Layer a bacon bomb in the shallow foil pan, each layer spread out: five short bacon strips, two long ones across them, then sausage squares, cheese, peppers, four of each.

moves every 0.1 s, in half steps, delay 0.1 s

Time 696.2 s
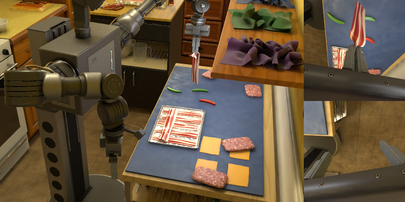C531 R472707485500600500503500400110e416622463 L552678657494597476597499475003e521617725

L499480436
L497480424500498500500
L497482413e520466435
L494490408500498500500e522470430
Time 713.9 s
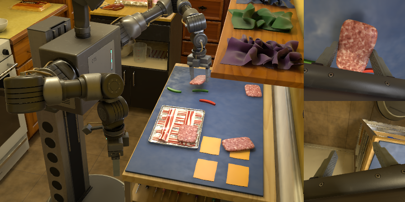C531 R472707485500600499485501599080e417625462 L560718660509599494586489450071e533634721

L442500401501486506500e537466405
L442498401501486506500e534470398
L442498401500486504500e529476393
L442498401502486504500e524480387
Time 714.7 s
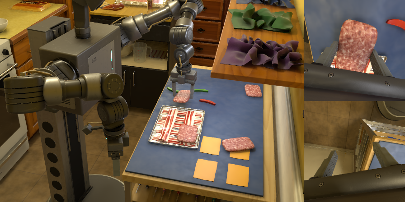C531 R472707484500600499485501599080e417625462 L537718618503600499595496468071e546623677

L443502403502486504500
L449512411502488504500
L459524427502492504500
L474538455
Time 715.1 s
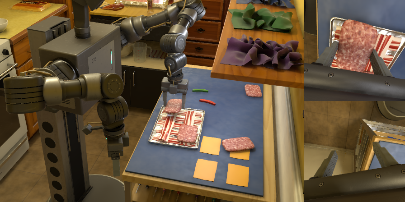C531 R472707484500600500485501599080e417625462 L525720599501600500597499477071e545623653

L490544483498500501510
L499532498498500501508
hold
hold
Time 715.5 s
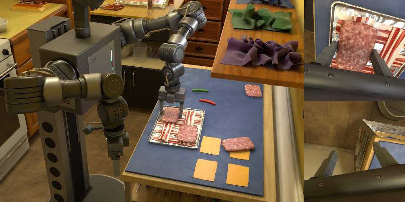C531 R472707485500600500485501599080e417625462 L523727595500600500598500478081e545629644

hold
hold
L501500502
hold
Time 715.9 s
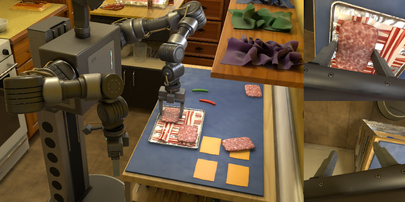C531 R472707484500600500485500599080e417625462 L523727595500600500598500478079e545629645

hold
hold
hold
L500478500
L500456500e488464512
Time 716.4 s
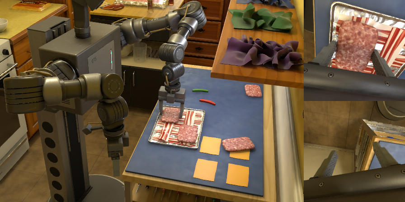C531 R472707484500600500485500599080e417625462 L523727595500600500598500478079e545629645

L498448501e484456514
R498498501 L498456501
L500472500
hold
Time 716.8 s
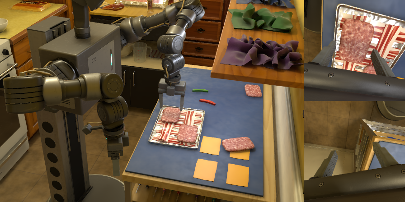C531 R472706485500600500485500599080e417625462 L523717595500600500598500478079e543622647

hold
hold
B500500499
B500500492
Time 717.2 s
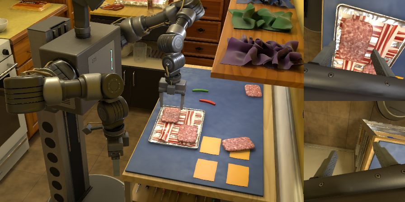C531 R472707485500600500485500599080e417625462 L523717595500600500598500478079e543621648

B500500478
R497500499 B500500461
B500500446
L496498497 B500500436
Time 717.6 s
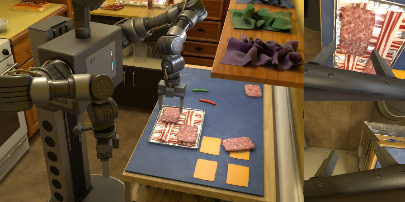C531 R462706481500600499493501600080e408625462 L522717587500600500596500471079e544621640

R496500497 L496498497 B500500430
R498500501 B500500427
B500500429
B500500434
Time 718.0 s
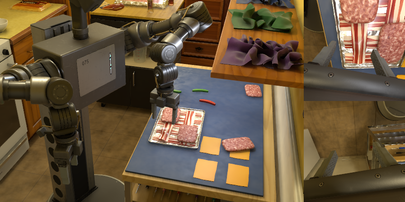C531 R432707475500600500514500599080e377625467 L513717566500600500587500451079e547621615

B500500444
B500500455
R503498501 B500500470
L504500503 B500500487
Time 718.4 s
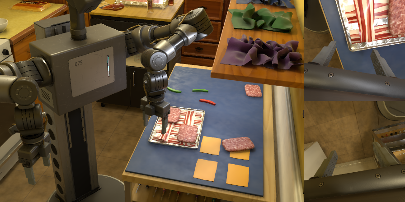C531 R410707474500600500529500596080e352625476 L504717552500600500579500439079e544621593

R505498502
hold
R503500501
hold
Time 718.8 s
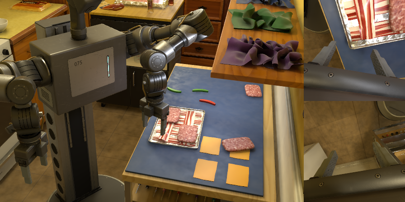C531 R409706475500600499530501595080e350625478 L504717551500600500578500438079e544621590

L498500501
hold
hold
hold
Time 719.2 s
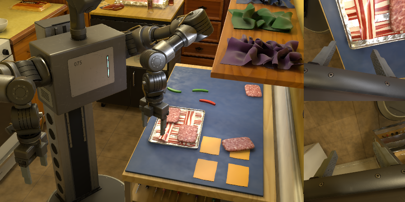C531 R409707474500600500530500595080e350625478 L504717551500600500578500438079e544621590

L510498513500500491508
L523494525502498481500
L536492538509496476500
L545490549520494477500
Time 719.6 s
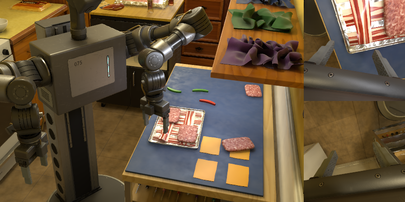C531 R409707474500600500530500595080e350625478 L507716555508600501579494438087e543619590

L554488559526492481500e481472502
L559488565529490486500e482462513
L568488574520488491500e507468539
L574488578510488493500e535482561
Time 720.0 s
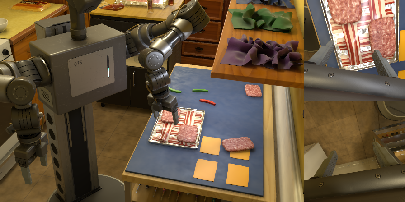C531 R409707474500600500530500595080e350625478 L518714567519596520581496442087e539613591

L582490581512488492500e539492559
L584492580518488491500e531496547
L583494578512488492500e537500560
L581496573500488496500e547502586
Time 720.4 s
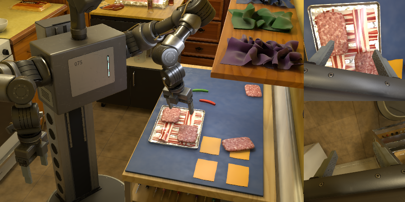C531 R410706475500600499530501595080e350625478 L535712584522593530586496449087e546611603

L576500568487490501500
L570502560477492507500
L554502545470496512500
L537502531467496515500
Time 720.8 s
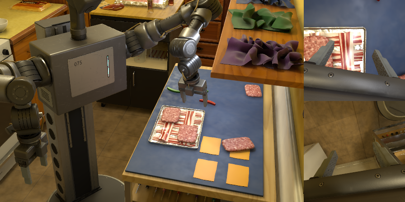C531 R409707475500600500530500595080e350625478 L550712597518596521590493456087e557613626

L528500522466496518500
L526500519467498520500
L530502521467498520500
L534504526467496520500
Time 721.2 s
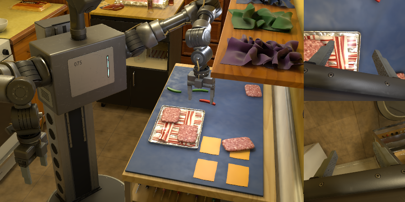C531 R409707474500600500530500595080e350625478 L557712602504600498591495459087e564622657

L544504532471494523500
L548504537477496526500
L547504535483496530500
L544506532489498534500
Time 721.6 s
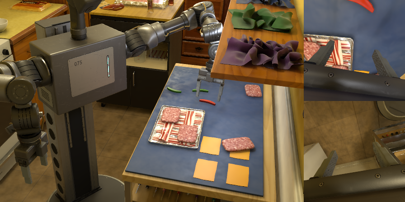C531 R409706475500600500530500595080e350625478 L566713609487597478593504462087e563639683

L550506536493496532500
L563506545494494529500
L575508556490492520500
L578508558484490512500
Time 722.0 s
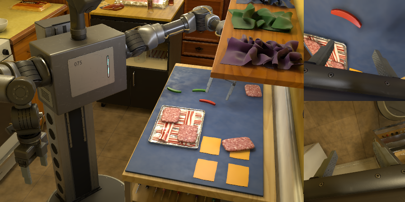C531 R409707474500600500530500595080e350625478 L578714618466590471591523465087e562645687

L571508553476488511500
L561506546473488508500
L565508549478488501500
L571508553489486492500
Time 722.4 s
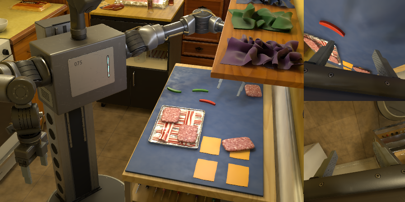C531 R409707475500600499530500595080e350625478 L592716629463580453592523468087e562650689

L577508556502484481500
L581508559510484473500
L584508560511484473500
L584508560513484476500
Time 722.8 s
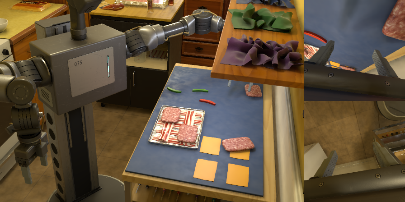C531 R409707474500600500530500595080e350625478 L608717641480584450597511478087e562650690

L574508554523488483500
L562506544534492488500
L551504533540494490500
L541502527537496489500
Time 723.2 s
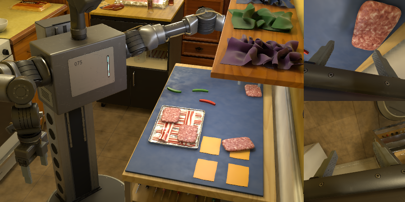C531 R409706475500600499530501595080e350625478 L623719652493593465599503487087e565647682

L533502522532498492500
L527502520523498493500
L518502509514498496500
hold
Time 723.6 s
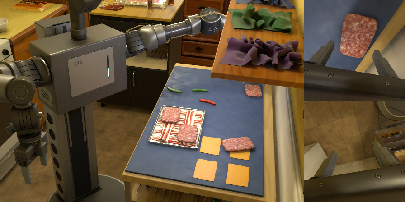C531 R409707474500600499530501595080e350625478 L629719657498599484599500489087e568644671

hold
hold
hold
L498520501500502500500
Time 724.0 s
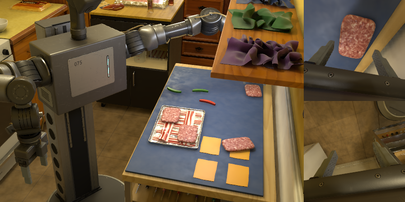C531 R409707475500600499530500595080e350625478 L629719657498599485599500490087e568644670

L499540503
L500548504
L499542503
L498526501
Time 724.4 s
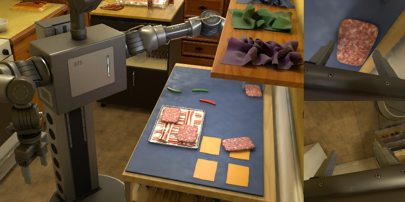C531 R409707475500600499530500595080e350625478 L629727657498599485599500489087e569647672

hold
hold
L500500500500500500496
hold
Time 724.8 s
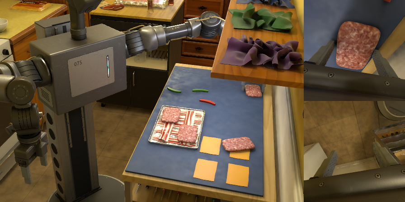C531 R409707474500600500530500595080e350625478 L629729657498599485599500489087e569649673

hold
L500500500500500500496
hold
L500500500500500500496
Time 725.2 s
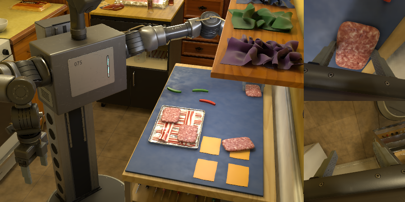C531 R409707474500600499530500595080e350625478 L629729657498599485599500489079e569649673

hold
L500500500500500500496
hold
L500500500500500500496
hold
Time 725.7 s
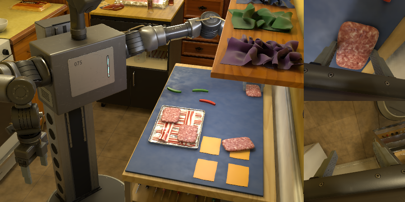C531 R409707474500600499530500595080e350625478 L629729658498599485599500489074e569649673

L500500500500500500496
hold
L500496500
L500490500500500500496
L500478500495500498500
L499468498489500496500
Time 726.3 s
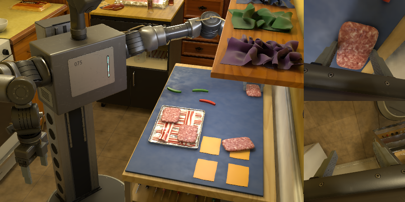C531 R409707474500600499530501595080e350625478 L629729658498599485599500489073e569649672

L498466501481500493500
L498468501476500491500
L498470501476498491500
L500472500482500495500
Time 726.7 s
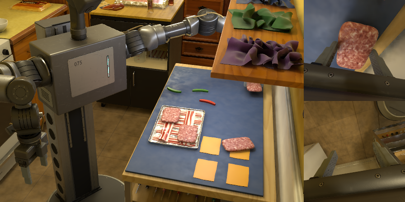C531 R409707474500600500530500595080e350625478 L629722658503596474599494489072e566648681

L499482498490500498500
L499492498
hold
hold
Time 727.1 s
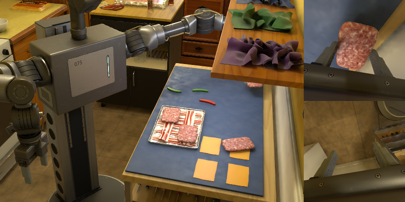C531 R409707474500600500530500595080e350625478 L629719657505594466599491490072e564649686

L478498482497502504500
L451498461495504509500
L427496444493506519500
L416496434492508526500
